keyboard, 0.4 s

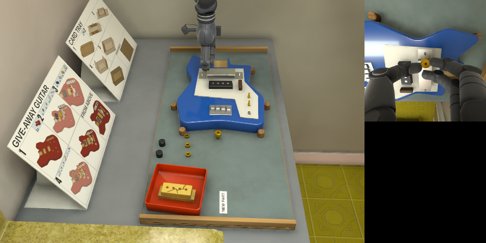R 54 807 1202, 1 100 -1, 14 1 99, 6, tips 0 -18 159, 15 18 161, -15 3 158. Base. Camera 911, -3 67 74, 100 5 0

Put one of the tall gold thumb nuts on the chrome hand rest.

> a4 f2 x6 index 0 -2 -1
